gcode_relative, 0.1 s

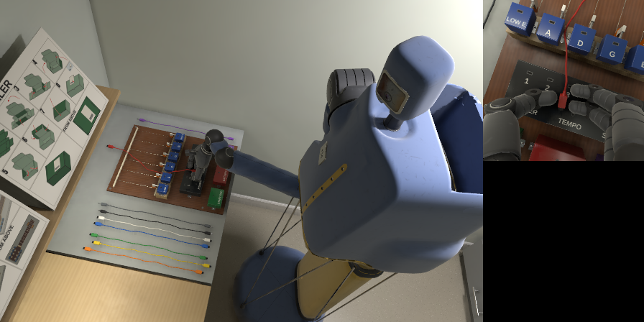R 550 -328 48, 32 4 -95, 11 -99 -1, 20, tips 0 -22 159, 15 20 160, -15 20 160. Base. Camera 493 590 1557, -9 -55 -83, -99 -2 12

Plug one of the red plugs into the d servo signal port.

G91 G1 X0.2 Y0.3 Z-0.4 A0.0 B0.0 C0.0 S10.8
M100 (thumb) 0.0 2.5 0.0
M100 (index) 0.0 -2.6 0.0
M100 (middle) 0.0 -2.8 -0.4
